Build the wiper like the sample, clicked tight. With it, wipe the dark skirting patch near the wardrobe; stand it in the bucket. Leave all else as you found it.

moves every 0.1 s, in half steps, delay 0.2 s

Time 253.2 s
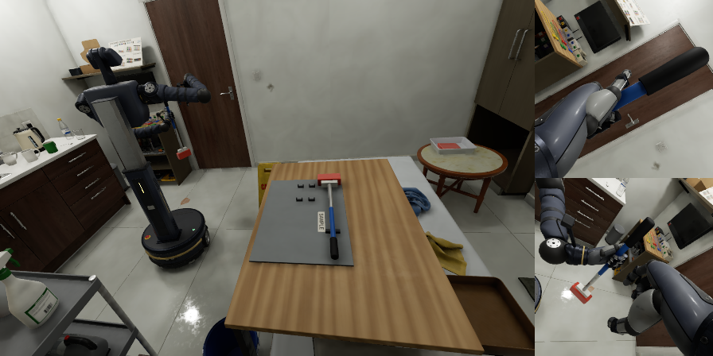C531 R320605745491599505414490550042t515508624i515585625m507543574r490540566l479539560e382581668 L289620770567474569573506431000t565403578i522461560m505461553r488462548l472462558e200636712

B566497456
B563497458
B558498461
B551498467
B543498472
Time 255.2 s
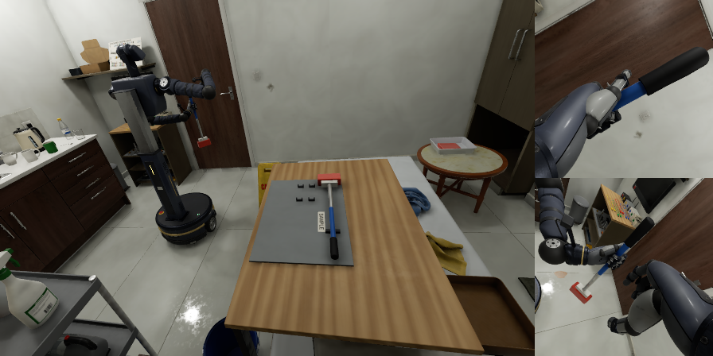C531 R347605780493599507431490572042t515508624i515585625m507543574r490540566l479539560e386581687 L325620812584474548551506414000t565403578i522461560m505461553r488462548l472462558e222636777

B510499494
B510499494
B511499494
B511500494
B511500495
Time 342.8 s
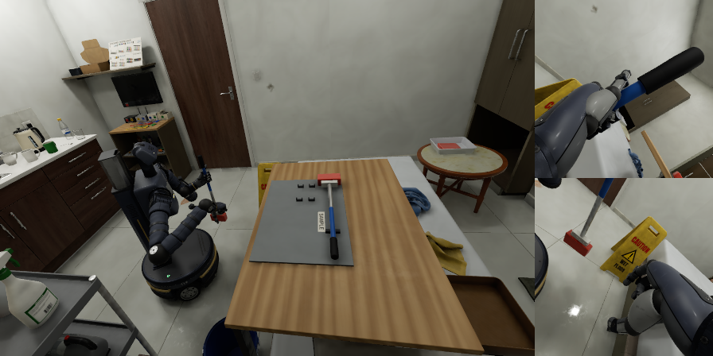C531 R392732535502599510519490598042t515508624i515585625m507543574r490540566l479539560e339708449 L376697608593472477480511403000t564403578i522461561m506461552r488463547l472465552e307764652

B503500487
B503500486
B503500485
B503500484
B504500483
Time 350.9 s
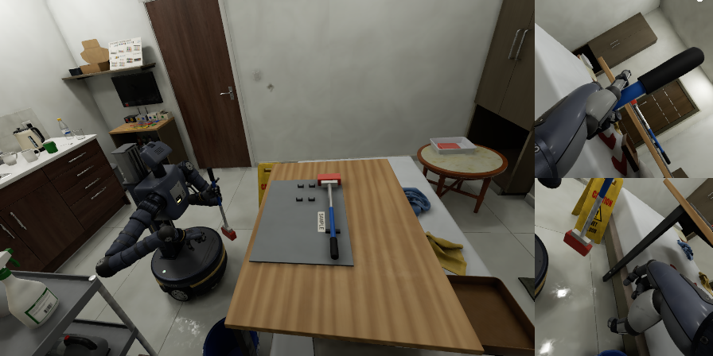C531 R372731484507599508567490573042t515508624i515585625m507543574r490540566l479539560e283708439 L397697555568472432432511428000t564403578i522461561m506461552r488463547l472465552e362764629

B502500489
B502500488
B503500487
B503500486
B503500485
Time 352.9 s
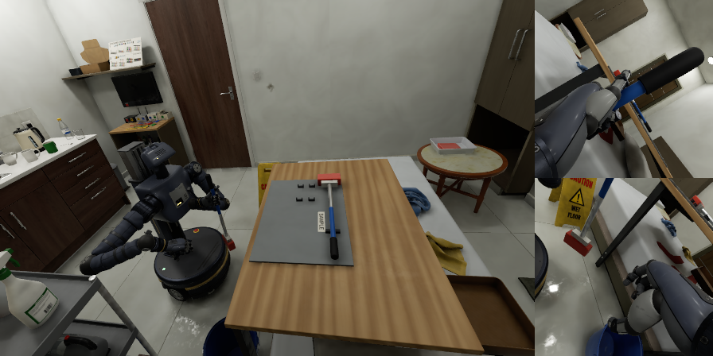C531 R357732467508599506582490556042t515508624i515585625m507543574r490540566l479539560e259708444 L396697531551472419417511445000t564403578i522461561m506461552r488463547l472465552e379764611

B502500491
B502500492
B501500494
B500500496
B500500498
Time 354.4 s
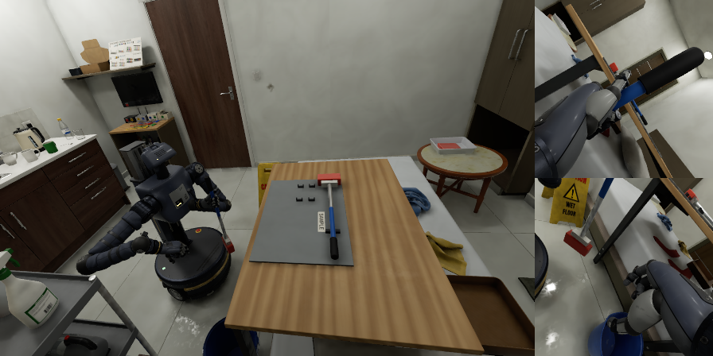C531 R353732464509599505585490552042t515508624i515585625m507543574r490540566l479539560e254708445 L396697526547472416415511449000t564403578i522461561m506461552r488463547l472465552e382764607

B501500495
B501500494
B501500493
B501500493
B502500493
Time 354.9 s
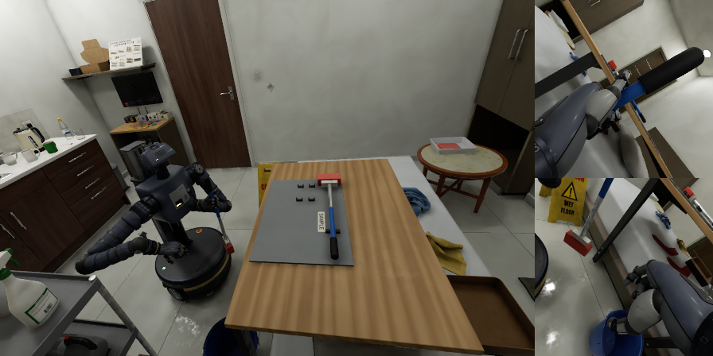C531 R351732463509599505586490550042t515508624i515585625m507543574r490540566l479539560e252708446 L395697524545472415414511451000t564403578i522461561m506461552r488463547l472465552e383764605

B502500492
B502500492
B502500492
B502500492
B502500491
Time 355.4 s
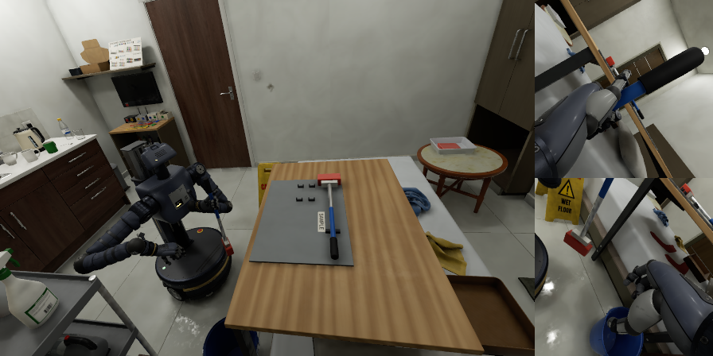C531 R349732461509599505587490548042t515508624i515585625m507543574r490540566l479539560e249708447 L395697521542472414412511453000t564403578i522461561m506461552r488463547l472465552e385764602

B502500491
B502500491
B502500491
B502500491
B501500491
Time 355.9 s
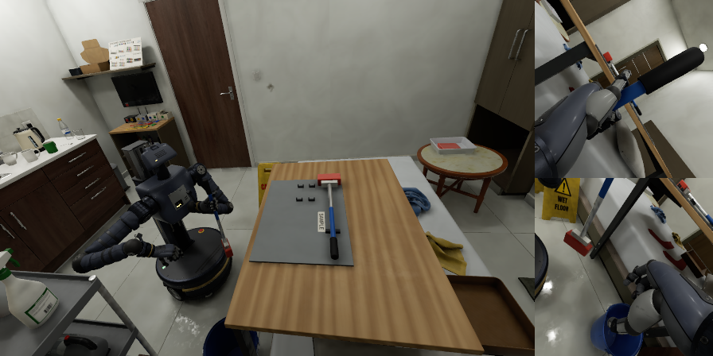C531 R346732459509599505589490545042t515508624i515585625m507543574r490540566l479539560e246708449 L394697517540472412411511456000t564403578i522461561m506461552r488463547l472465552e387764599

B501500491
B502500491
B502500491
B502500491
B502500491
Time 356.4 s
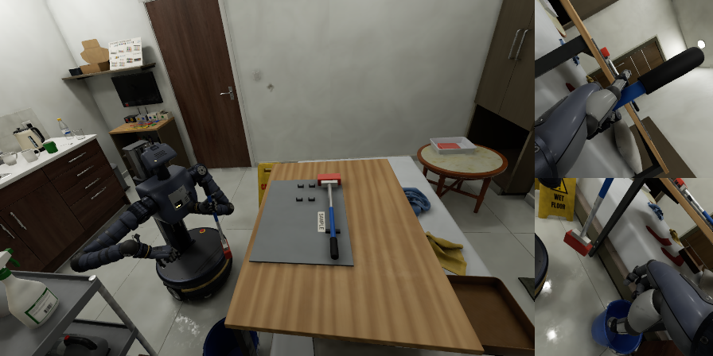C531 R343732458509599504590490542042t515508624i515585625m507543574r490540566l479539560e243708451 L393697514537472411409511459000t564403578i522461561m506461552r488463547l472465552e389764596

B502500492
B502500492
B502500493
B501500493
B501500493
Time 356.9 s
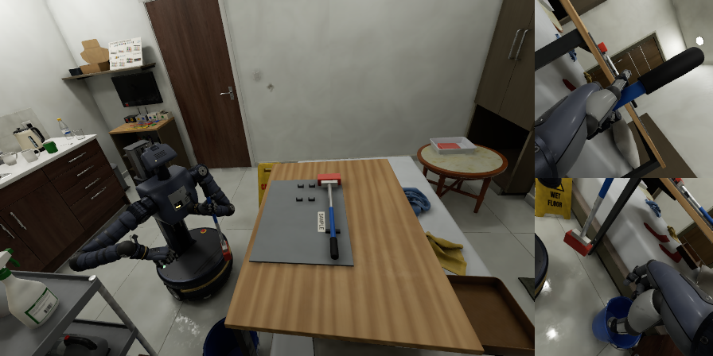C531 R341732456509599504591490539042t515508624i515585625m507543574r490540566l479539560e240708452 L392697511534472410408511462000t564403578i522461561m506461552r488463547l472465552e390764593

B501500493
B502500494
B501500495
B501500495
B501500495
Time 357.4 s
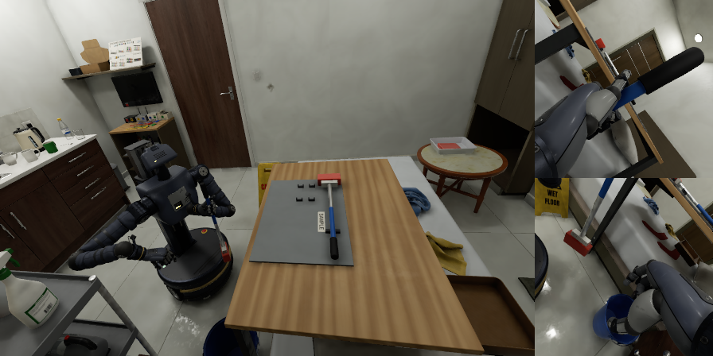C531 R338732455509599504592490537042t515508624i515585625m507543574r490540566l479539560e238708453 L391697508532472409407511464000t564403578i522461561m506461552r488463547l472465552e391764590

B501500496
B501500497
B501500497
hold
B500500499
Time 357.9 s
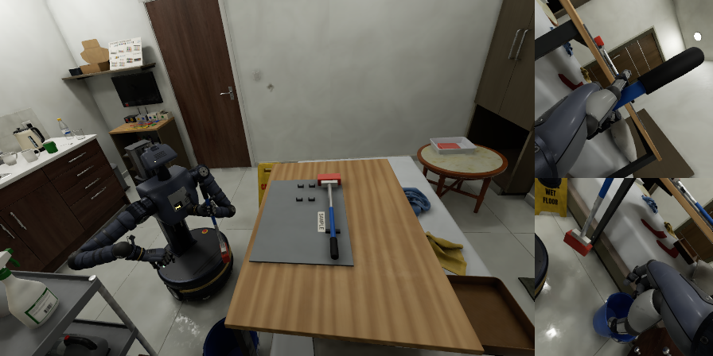C531 R337732454510599504593490536042t515508624i515585625m507543574r490540566l479539560e237708454 L391697507530472409407511466000t564403578i522461561m506461552r488463547l472465552e392764589

hold
B500500498
B503500487
B506500470
R497500499 B509500457
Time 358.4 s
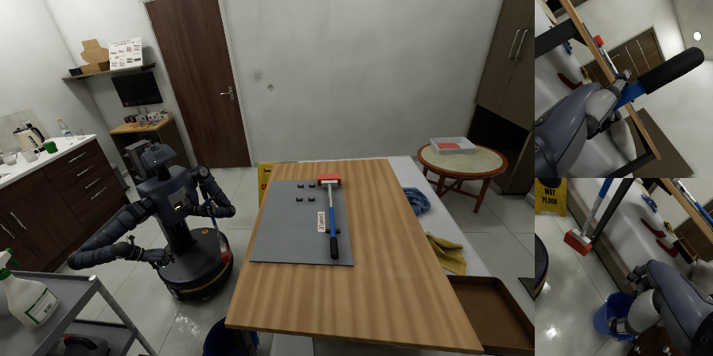C531 R336731454510599504593490534042t515508624i515585625m507543574r490540566l479539560e235708455 L390697506529472408406511467000t564403578i522461561m506461552r488463547l472465552e393764588

B509500456
B507500467
hold
R503500501
hold
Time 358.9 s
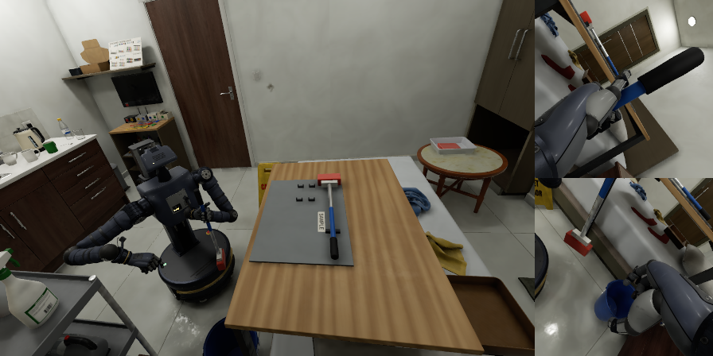C531 R324732449510599502597490522042t515508624i515585625m507543574r490540566l479539560e224709463 L384697494517472406403511479000t564403578i522461561m506461552r488463547l472465552e397764575

hold
hold
hold
hold
Rt500498501i501504501m499500506r500500501
Rt500491501i502511501m499505523r500499516l501498506
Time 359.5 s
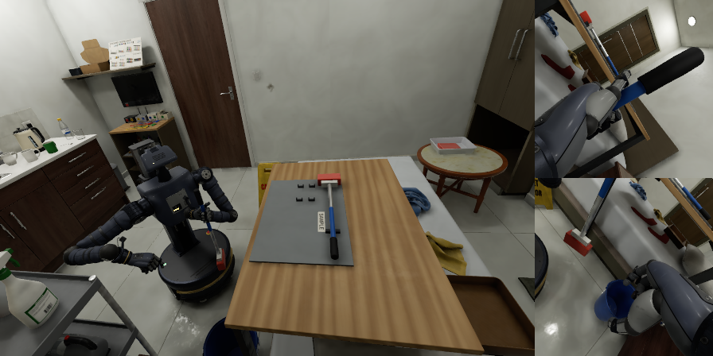C531 R325732449510599502597490523042t515508624i515585625m507543574r490540566l479539560e225708462 L385697494518472406403511478000t564403578i522461561m506461552r488463547l472465552e397764575

Rt500485500i505515500m498527543r498513541l501502528
Rt500484498i505515498m497551542r497547552l497527546
Rt500489498m496554524r497561535l492556537
Rm501535506r500546512l491559512
Rm501516500r501524499l497533496
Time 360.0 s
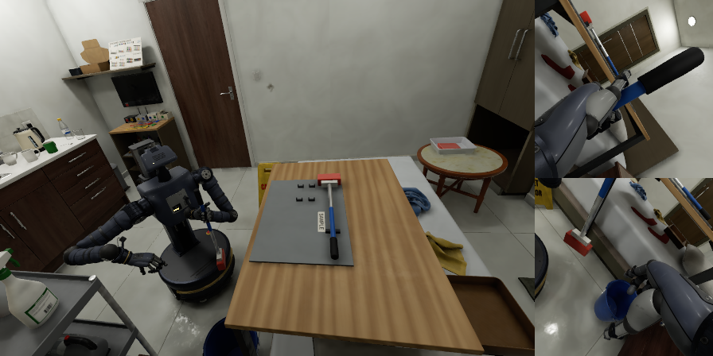C531 R325732449510599502597490523093t515490623i521605625m503590626r487581623l474566609e225708462 L385697494518472406403511478000t564403578i522461561m506461552r488463547l472465552e397764575

Rr500511498l500514494
Rt500503501i500499501m501500500r500503499l501504498
R507508495500504496500t500514502i500491501m500490500r500490500l501491504
R517522487498510490500t500516501i500487501m500489499r500488500l501491504
R527536480498516484500t500512500i500487500m500489499r500488500l501490504
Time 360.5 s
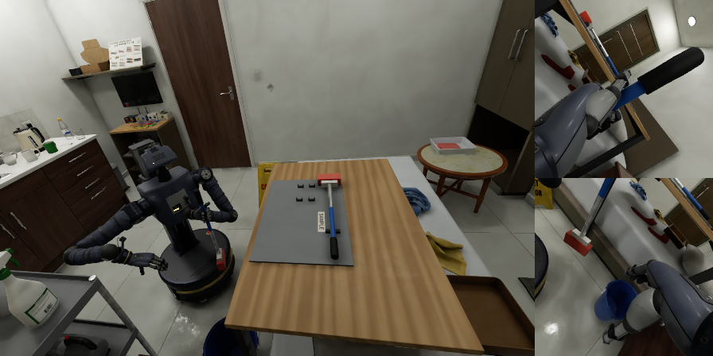C531 R325732449511599503597489522094t515493624i521601625m504602626r488602622l472599605e225709463 L385697494518472406403511478000t564403578i522461561m506461552r488463547l472465552e397764575

R536548476499522479500t500509500i500489500m500488500r500488500l500488502
R541554472499524475500t500513500i500488500m500488500r500488500l500490500
R542554470497524474500t500506500i500489500m500488500r500489500l500496499
R542554470497526474500t500504500i500495500m500495500r500495500l500498499
R542556470497526474500t500503500i500497500m500495500r500496500e505504496
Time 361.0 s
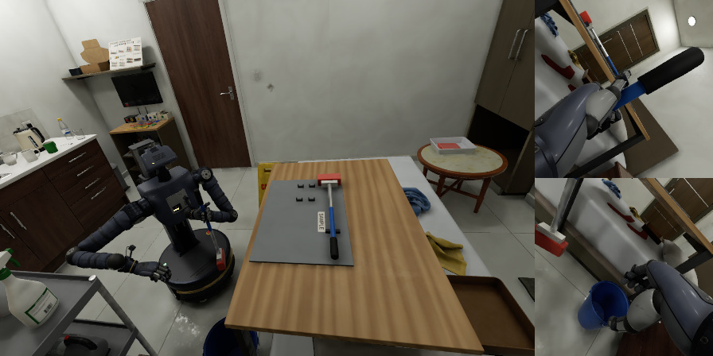C531 R335745442530595497595470504054t515513625i521580625m504582625r488581622l473581609e224713466 L385697494518472406403511478000t564403578i522461561m506461552r488463547l472465552e397764575

R544558469497526474500r500498500
R544560469497526475500t500499500i500499500m500500501
R545564473498526477500t501511498i500493499m500497499e532602522
R552572474499526479500t500501500i500499500m500499500
R559580480501526485500t501512498i500495499m500496499
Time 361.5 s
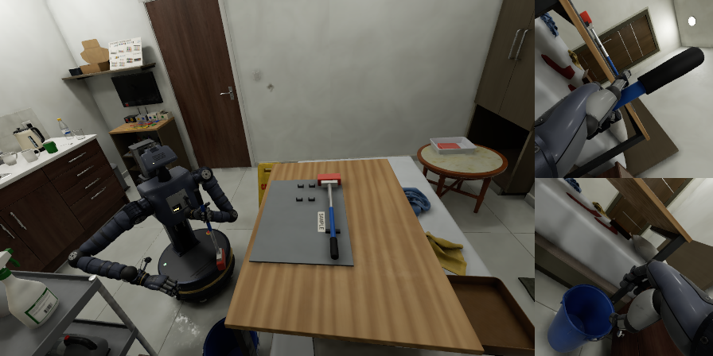C531 R347760433548587486585450483046t515516624i521576625m504578625r488578622l473580609e228722466 L385697494518472406403510478000t564403578i522461561m506461552r488463547l472465552e397764575

R558584485500524494500t499496500i500503500m500501500
R556584490500520500500
R553586493503516508500t499494501
R552588498505514513500
R552588502504512518500
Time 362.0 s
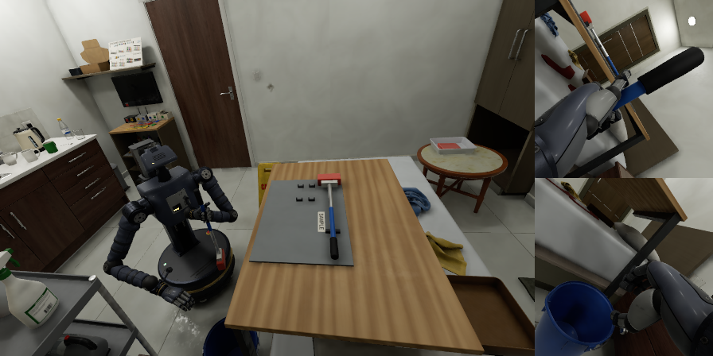C531 R362783429548585478578447466045t515517624i521577625m504577625r488578622l473580609e249757482 L385697494518472406403510478000t564403578i522461561m506461552r488463547l472465552e397764575

R548590502504510518500
R543590501504510518500
R535592502503508514500
R525596504502506510500
R513586501502504506500
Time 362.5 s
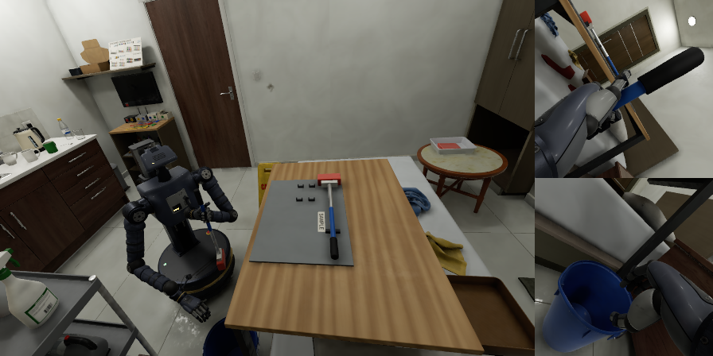C531 R374807429533592478581460457046t515517624i521577625m504578625r488578622l473580609e270768490 L385697494518472406403510478000t564403578i522461561m506461552r488463547l472465552e397764575

R506566500
R499538498
R498514501
hold
R500500500
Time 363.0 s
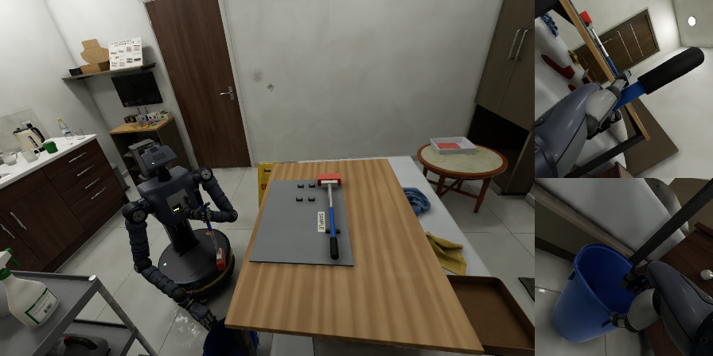C531 R376822429530593478581463455046t515517624i521577625m504578625r488578622l473580609e275769491 L385697494518472406403511478000t564403578i522461561m506461552r488463547l472465552e397764575

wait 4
R499498498
hold
hold
R500504500
R499524498
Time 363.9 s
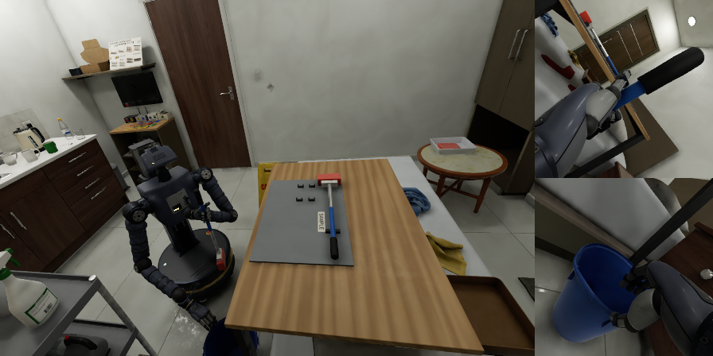C531 R376822429530593478581463455046t515517624i521577625m504578625r488578622l473580609e275769491 L385697494518472406403511478000t564403578i522461561m506461552r488463547l472465552e397764575

R499546498
R501562497
R505568496
R508570493
R508568493t500501500r500499500l500499500
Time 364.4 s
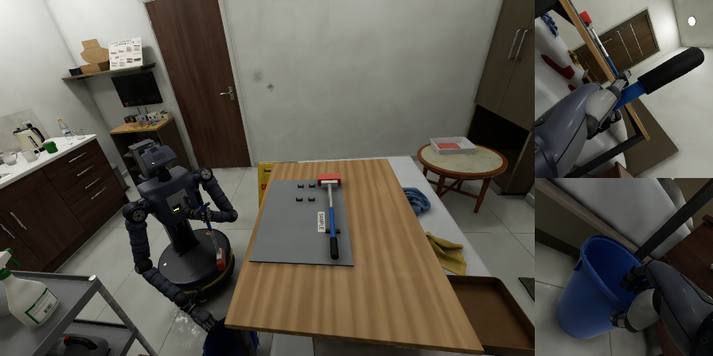C531 R376835428530593478581463455046t515517624i521577625m504578625r488578622l473580609e279769488 L385697494518472406403511478000t564403578i522461561m506461552r488463547l472465552e397764575

R506556493i500499500m500499500
R505538496
R503520497
hold
hold
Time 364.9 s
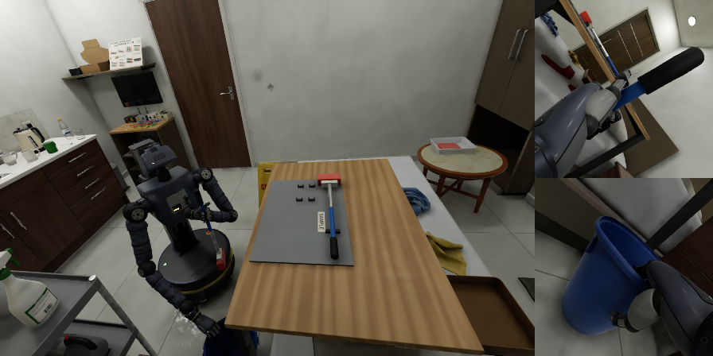C531 R378848427530593478581463455044t515517624i521576625m504577625r488577622l473579609e288767481 L385697494518472406403510478000t564403578i522461561m506461552r488463547l472465552e397764575

Rt500504500i500497500m500497500r500496500l500495500
Rt500505500i500496500m500496500r500495500l500494500
Rt500505500i500496500m500496500r500495500l500494500
Rt500504500i500496500m500496500r500495500l500495500
Rt500504500i500496501m500496501r500495500l500495500
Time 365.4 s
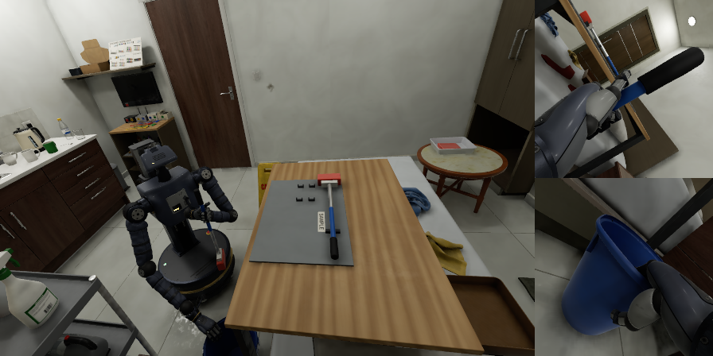C531 R378848427530593478581463455036t515522624i521572625m504573625r488572622l473573609e288766481 L385697494518472406403511478000t564403578i522461561m506461552r488463547l472465552e397764575

Rt500504500i500496501m500496501r500495500l500495500
Rt500505500i500495500m500495500r500495500l500495500
Rt500505500i500493500m500494500r500495500l500495500
Rt500505500i500493500m500494500r500495500l500495500
Rt500505500i500494500m500495500r500495500l500496500
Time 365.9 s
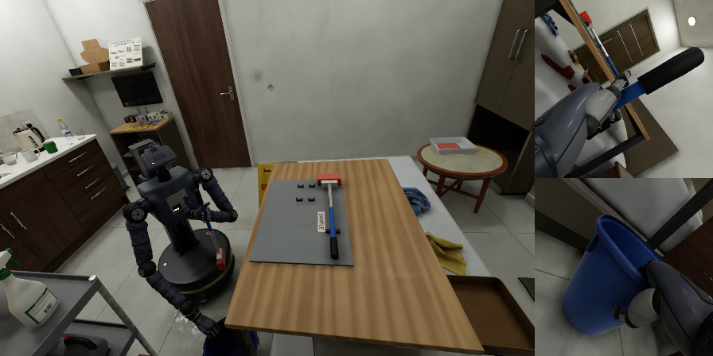C531 R378848427530593478581463455022t515528625i521565626m504566625r488564622l472565609e288766481 L385697494518472406403511478000t564403578i522461561m506461552r488463547l472465552e397764575

Rt500505500i500493500m500494500r500495500l500496500
Rt500505500i500493500m500494500r500495500l500496500
Rt500505500i500493500m500494500r500495500l500496500
Rt500500499i500494499m500494499r500494500l500495500
Ri500498499m500494500r500495500l500495500
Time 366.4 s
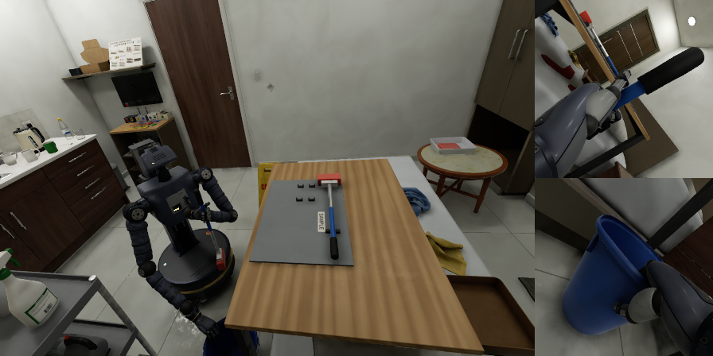C531 R378848427530593478581463455006t515534625i521555627m504556626r488556622l472558609e288766481 L385697494518472406403511478000t564403578i522461561m506461552r488463547l472465552e397764575

Rt502523492i499488495m500496498r500493500l500493500
Rt505542479i498480490m501492494l501498500
Rt508552466i498471483m501489492r501491496l502496499
R500498500500502500500t507549467r502490495l501496499
Rt507548468m500490494r502490495
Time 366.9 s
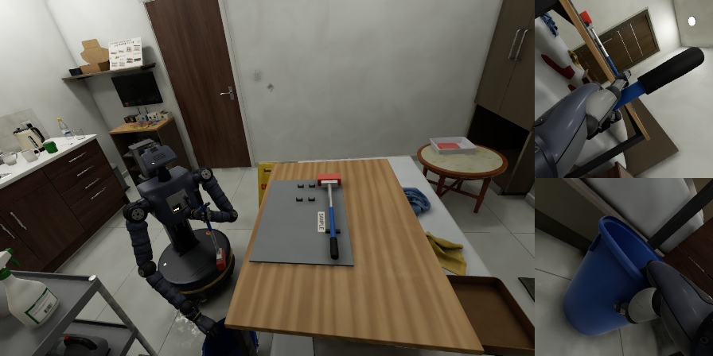C531 R378848427530593478582463455000t516537624i521552625m505550623r487550623l473553609e288766481 L385697494518472406403511478000t564403578i522461561m506461552r488463547l472465552e397764575

Ri497470482
Rt506548468m502491495l501497499
hold
hold
R499482503497500497500
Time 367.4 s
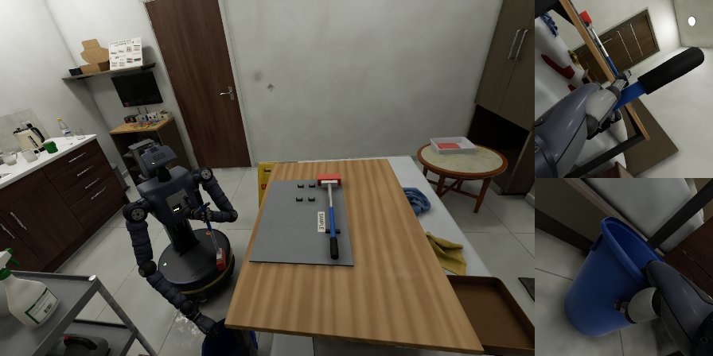C531 R378848427529593478581464455000t517537624i521552625m504550623r487549622l473551609e288767481 L385697494518472406403511478000t564403578i522461561m506461552r488463547l472465552e397764575

R497466510495500493500
R493448526495500491500
R484436544493498492500
R473452565493498494500t505549468m500493496r502493496l499498499
R469474578496496495500
